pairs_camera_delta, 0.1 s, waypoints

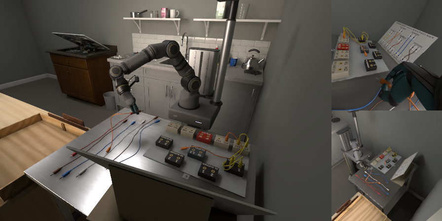R -134 13 800, 37 77 53, 21 48 -85, 1, tips 15 29 90, 16 47 91, 6 38 52. Base. Camera 621, 1 -87 -49

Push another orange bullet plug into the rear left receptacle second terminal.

position x=+80 y=+84 z=+70 rotation rx=+1.2 ry=-29.9 rz=-17.8 grip=-1 thumb thumb_x=+2 thumb_y=+13 thumb_z=-7 index index_x=+3 index_y=-12 index_z=-7 middle middle_x=+0 middle_y=+0 middle_z=+0 | base forward=+1 left=+0 turn_left=+0.0
